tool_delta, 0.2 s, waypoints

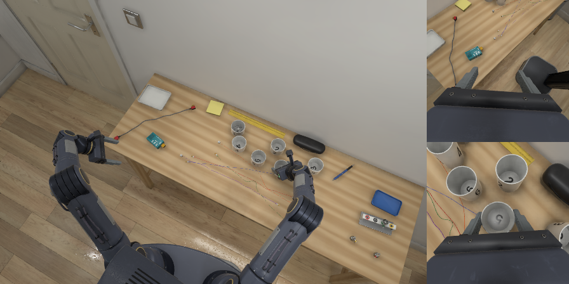R 264 1455 545, -21 84 50, 92 0 40, 68. L -454 1260 546, 60 79 14, 23 0 -97, 88. Camera 1502, -3 91 42, 100 4 0

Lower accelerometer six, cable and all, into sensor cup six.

R507503494500500500497 L499500499
